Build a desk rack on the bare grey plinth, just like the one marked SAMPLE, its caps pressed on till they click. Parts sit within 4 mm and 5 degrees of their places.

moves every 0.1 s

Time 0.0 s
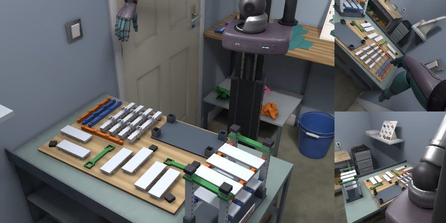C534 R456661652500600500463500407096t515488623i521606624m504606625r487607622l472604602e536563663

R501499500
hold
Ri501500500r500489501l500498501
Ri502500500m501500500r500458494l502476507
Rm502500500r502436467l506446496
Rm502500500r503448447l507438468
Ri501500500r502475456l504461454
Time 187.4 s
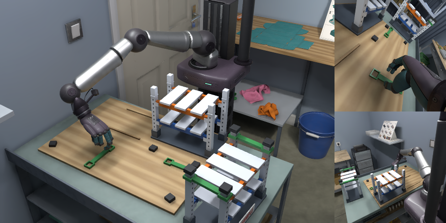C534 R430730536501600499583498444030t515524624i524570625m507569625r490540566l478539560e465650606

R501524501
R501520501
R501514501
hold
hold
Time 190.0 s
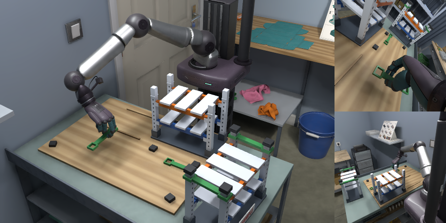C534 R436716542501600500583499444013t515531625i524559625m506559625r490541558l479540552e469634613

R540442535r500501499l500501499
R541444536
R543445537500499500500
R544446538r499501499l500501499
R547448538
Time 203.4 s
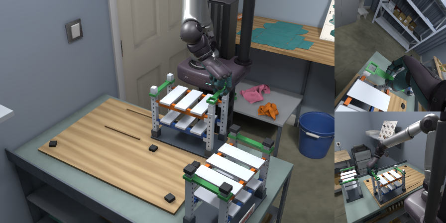C534 R543674539500600500583500445013t514532624i524560625m506560625r490543556l478542551e524588632

R500499502
hold
hold
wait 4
R500503501499500500500
R500508501499501501500
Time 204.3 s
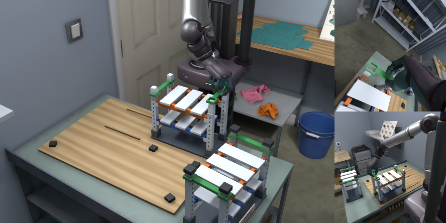C534 R543674539500600500583500444013t514532624i524560625m506560625r490543556l478542551e524587632

R500512501
R501515501499501501500
R500518501
R500521501
R500521502t502514496m500493497
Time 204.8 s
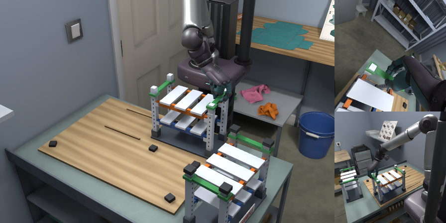C534 R543681538499600499582500443013t514532624i524560625m506560625r490543556l478542551e522588630

R500519502
R500513502
hold
R500503502
hold
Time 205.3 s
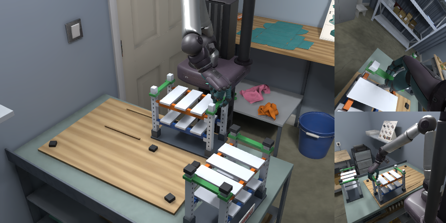C534 R543685538499600499582500443013t515532624i524560625m506560625r490543556l478542551e520589628

hold
Rt501510497i499495498m500495498
Rt500503499i500498499m500498499
Rt500499500i500501500m500501500
Rt500497500i500504500m500503500
Rt500495500i500505500m500505500
Rt500493500i500508500m500509500r500499504l501498503
Rt501496500m500506500r500499503l500499503
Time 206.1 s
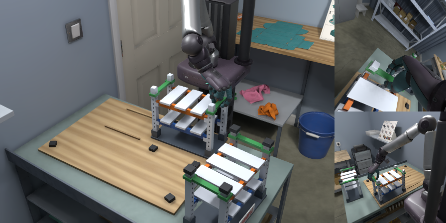C534 R543685538499600499582500443024t514526624i524565625m506566625r490542556l478542551e520589628

Ri500503500r500498507l500499504
R500498501r500499504l500499502
R499490501l501497504
R497481498t500495500i500505500m500505500r500500502l501498503
R490473489500501498500r500500502l501499503
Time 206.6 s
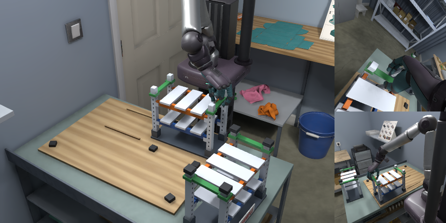C534 R543682538499600499582500443034t515522624i524571625m506571625r490540563l479538557e521589629

R481469477500502496500r500500502
R470475461499503494500r500500502
R462484450499504493500l500501501
R459499444499504493500e464526454
R457512442499505494500r500500501e464532450
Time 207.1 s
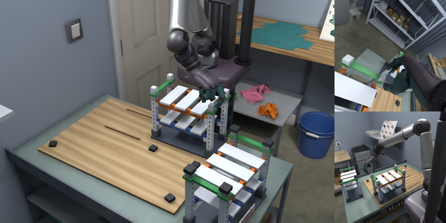C534 R531676521507600498580494440039t515519624i524574625m506574625r490540566l479539559e513593620

R458525444500505495500e466537448
R460535448500504496500
R462542452500504498500
R462547454500504500500
R463550456501504501500
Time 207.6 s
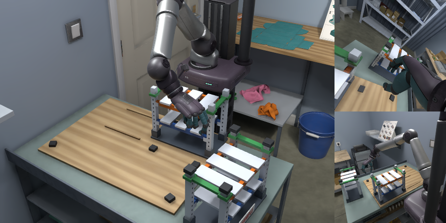C534 R518688503511599498576491436039t515519624i524574625m506574625r490540566l479539559e501609601

R464551458501504502500
R465553459501504503500
R466554460501505504500
R467555461501506505500
R468554461501507506500
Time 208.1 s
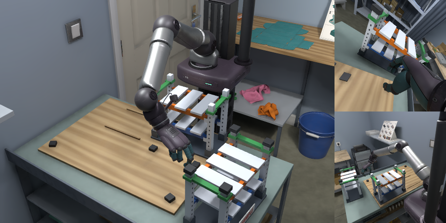C534 R505708486507600500573495432039t515519624i524574625m506574625r490540566l479539559e496629584

R471550464500508506500
R475543468500507506500
R482533476500506504500
R487522484500504503500
R493513491499503502500
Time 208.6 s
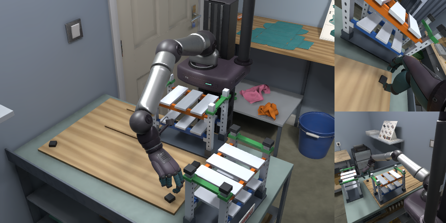C534 R495725473501600501566500425039t515519624i524574625m506574625r490540566l479539559e498649573

R496506496
hold
R499500500
hold
hold
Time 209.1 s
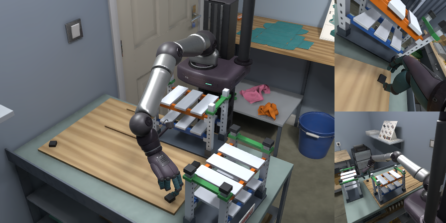C534 R494727472500600500566500425039t515519624i524574625m506574625r490540566l479539559e499651572

hold
hold
R500507502
R500515502
R500522502
R500525502
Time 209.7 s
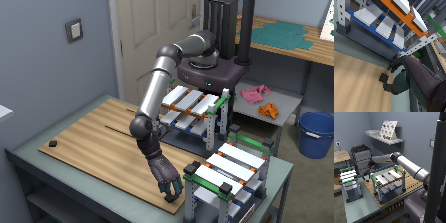C534 R494731472500600500566500425039t515519624i524574625m506574625r490540566l479539559e498653572

R500523502
R500520502
R500514502
R500507501
hold
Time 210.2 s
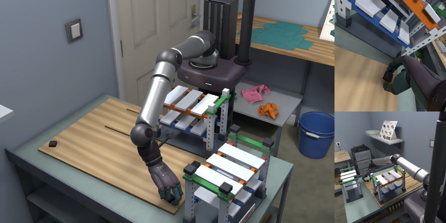C534 R494738472500600500566500425039t515519624i524574625m506574625r490540566l479539559e498658571

Rt500505500i500496500m500495500
hold
Rt500505500i500496500m500495500
Rt500505500i500496500m500495500
Rt500505500i500496500m500495500
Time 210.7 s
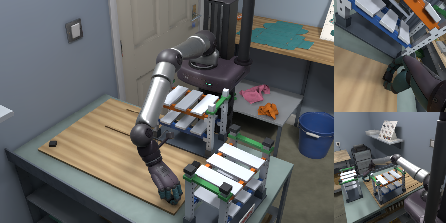C534 R494738472500600500566500425028t515524625i524568625m506567625r490540566l479539559e498658571

Rt500505500i500496500m500495500
Rt500506500i500496500m500495500
Rt500501499i500496500m500499499
Rt500504499i499500500m500498499
Rt500510497i499498499m500496498r500500499l500500499
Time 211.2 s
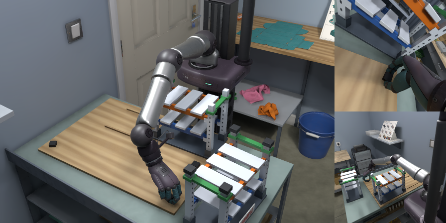C534 R494738472500600500566500425025t515525625i524565625m506564625r490540566l479539559e498658571

Rt501515497i499496499m500494498r500500497l501500497
R500499502500500500500t501516496i499495499m500494498
R500497502m499493498r500500497
R500490502i499494498r500500497l501500498
R501480502t501513497l500500498
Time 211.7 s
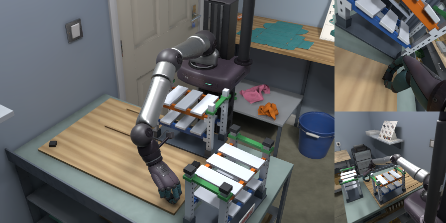C534 R494737472500600501566500425023t515527624i523565625m506564626r490540562l479539556e498657571

R504465506501498500500r500500497l500500498
R509454512501497500500r500500497l500500498
R518446522503494500500
R526443531503493500500m500493497r500501497l500501498
R532442537504491501500
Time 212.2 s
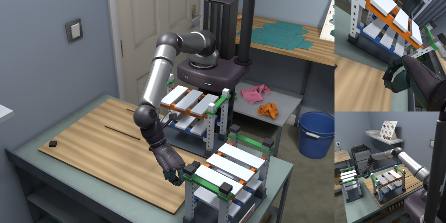C534 R500719478500600503570502429023t515527624i523565625m506564625r490541558l479540553e499643575

R534441540503491501500
R534440541502492501500r500501499l500501499
R533440542501492501500
R533441542500493500500e517445537
R533442544499493499500r499501499l500501499
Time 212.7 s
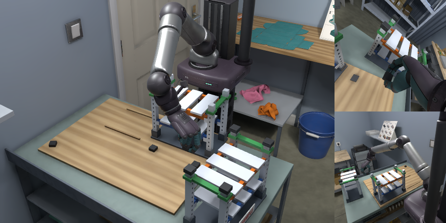C534 R513697494498600504577504436023t515527624i523565625m506564625r490542557l478541551e503618588

R534445546498494499500
R535449549498494498500
R537455554498495498500
R537462556498495498500
R536471555
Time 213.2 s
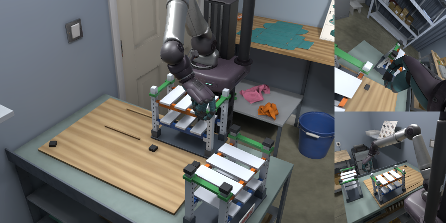C534 R526679513499600501582501442023t515527624i523565625m506564625r489542556l478542551e510600607

R532480551499496499500
R525487540
R517492530
R510495518
R505497510
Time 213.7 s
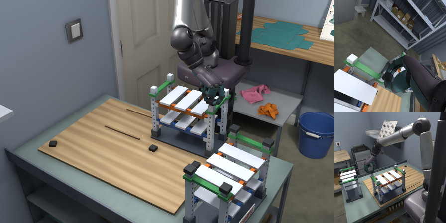C534 R534674525500600500583500444023t515527624i523565625m506564625r489542556l478542551e517592620

hold
hold
hold
R501500502500497500500
R501502502500495500500t500514497i500495499r500501500
R501505501499494500500
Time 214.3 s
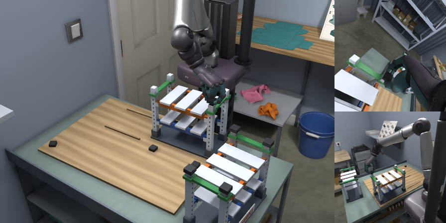C534 R535675526500600500585500447023t515527625i524565625m506564625r490543556l478542551e517592620

R501507501499494500500
R501508501
R501508501
R500506501
R500504501
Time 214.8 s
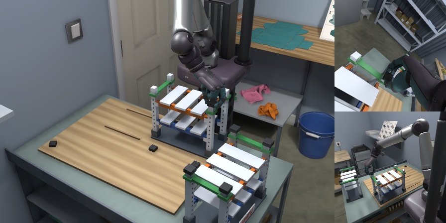C534 R535678526500600500587500451023t515527625i524565625m506564625r490543556l478542551e515593619

hold
hold
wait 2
R500503502t502523493i499490497m499489496r500500501l501499501
R500507502t503534486i498484494m499483492
R500510502t504537484i497482494m499481491
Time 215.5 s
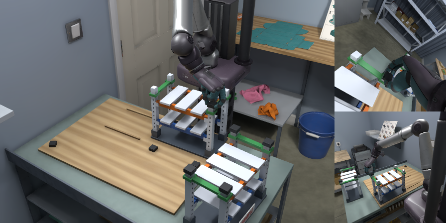C534 R535679526500600500587500451022t515528625i524565625m506564625r490543557l478541551e515593618

R500510502t504537484m499480491r500500499
R500509502i497482494l500501499
hold
R499505501
R499501501t506538483m502481492
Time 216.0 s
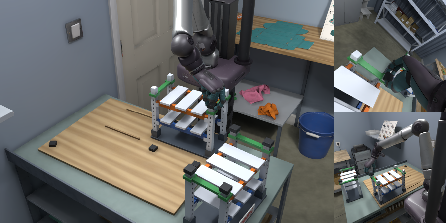C534 R535679526500600499587499451021t514528624i523564625m503563625r490543556l478542551e514593618

R499498501
R500495501
R500495502
hold
hold
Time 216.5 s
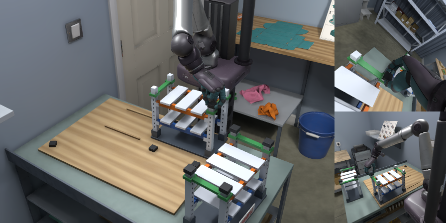C534 R535679526500600500587500451021t515528624i524565625m507564626r490543556l478542551e515593618

hold
Rm498480490
hold
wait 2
R500500501
R500501501t503527490i499487496m501486494
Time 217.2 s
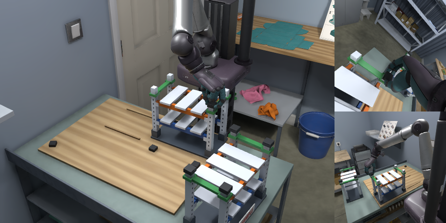C534 R535678526500600500587500451021t515528624i523565625m504564626r490543556l478542551e515593618

Rt501509498i500496499m501495498
R499501502t500499500i500501500m500501500
Rt500497500i499503500m499503500
Rt500496500i499505500m499505500
Rt500492500i500510500m500510500r500498503l500498504
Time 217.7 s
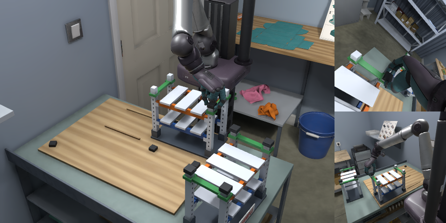C534 R535679526500600500587500451028t515525625i523568625m504567626r490543556l478542551e515593618

Rt500494500i500507500m501508500r500498506l500499503
Rt500497500i501503500m502504500r500499504l501498506
Rr500500502
Ri500499500r500500502l500500503
R500498501l500500502
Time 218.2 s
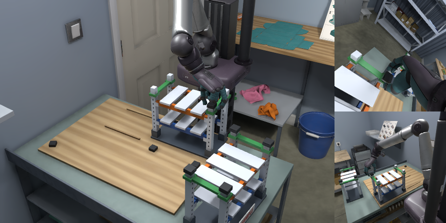C534 R535679526500600500587500451039t515519625i524574625m506574626r490541562l478540557e515593618

R500490501r500500502l500500502
R499482502r500500502
R491475503500500499500m500501500r500500502
R480474506r500500502
R461483509499501497500l501499501
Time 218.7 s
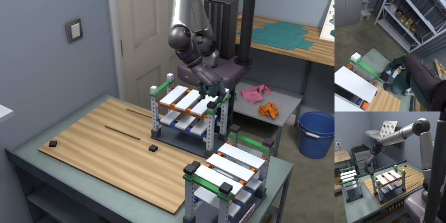C534 R533673526501600500587499451039t515519625i523574625m506574626r490541565l478540559e515592620

R446497512497502496500r500499501
R436514515496502495500r500499501
R434527516496502495500
R437537518496502496500
R441544518497502497500e468516497
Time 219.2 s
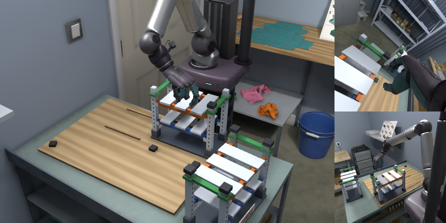C534 R509679531507600495585492448040t515519625i523574625m506575626r490540566l479539560e506595622

R445550519498502499500
R449554518500502500500
R453558518501502501500
R457561517502502503500
R462564515503501504500
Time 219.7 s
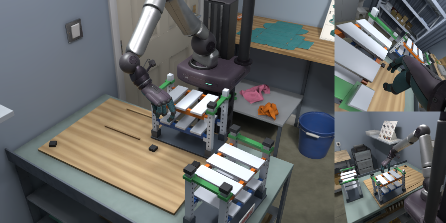C534 R490701537506600495584492446040t515519625i523574625m506575626r490540566l479539560e494603619

R467566513503501504500
R474563510503501504500
R480557508503501504500
R487544506502501504500
R492531504
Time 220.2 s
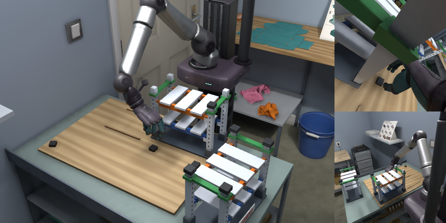C534 R480723540502600499583498445040t515519625i523574625m506575626r490540566l479539560e484614614

R496518503
R498509501
R499503501500500501500
hold
hold
hold
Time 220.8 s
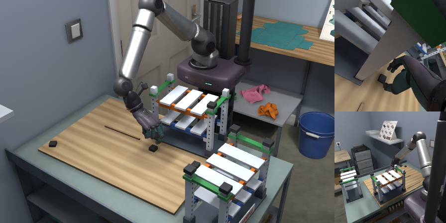C534 R479726541500600499583500445040t515519625i523574625m506575626r490540566l479539560e482616613

hold
hold
R501500500
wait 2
R501507501
R501515501
R501522501e494513491
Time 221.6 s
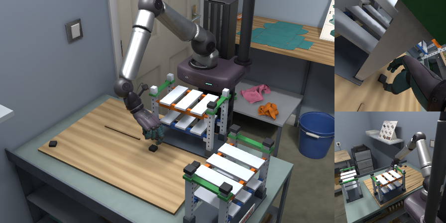C534 R480727540500600499583500445040t515519625i523574625m506575626r490540566l479539560e481617612

R501525501
R501524501
R500521501
R500514501
hold
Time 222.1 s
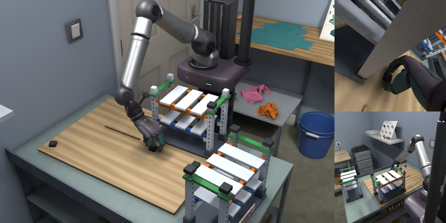C534 R480737540500600499583500445040t515519625i523574625m506575626r490540566l479539560e479622609

hold
Rt500506500i500495500m500494500
hold
Rt500506500i500495500m500494500
Rt500506500i500495500m500494500
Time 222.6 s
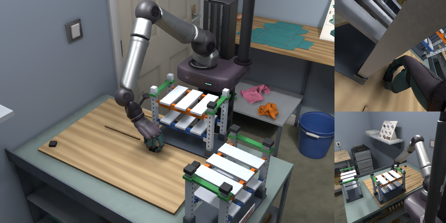C534 R480738540500600499583500445031t515524625i523569625m506569626r490540566l479539560e479622609

Rt500506500i500495500m500494500
Rt500506500i500495500m500494500
Rt500503499i500499500m500498499
Rt501508498i500498499m500497498r500500499l500500499
Rt501513496i499496498m500495497r500500497l500500498
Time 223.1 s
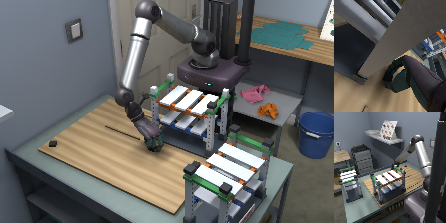C534 R480738540500600499583500445024t515526625i524565625m506565626r490540565l479539559e479622609

Rt501516495i499494498m500493497l501500497
R500499501t501515496r500500497
R500492501i499493498r500500497l501501497
R500483501r500500497
R500469502r500500497l500500498
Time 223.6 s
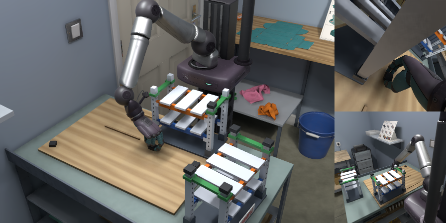C534 R480735540500600499583500445022t515528624i523565625m507565625r490540561l479540555e479621609

R499457503r500500497l500500498
R497446505501501500500
R496438507502501500500r500501498l500501498
R497432508
R499430508502501501500
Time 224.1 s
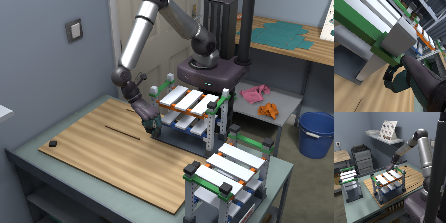C534 R478714542500600500583501444022t515528624i523565625m507565625r490541558l479540553e486610615

R501428508r500501499l500501499
R502428508
R503429510501500501500
R503431513r499501499l500501499
R505435520501500500500e531477520
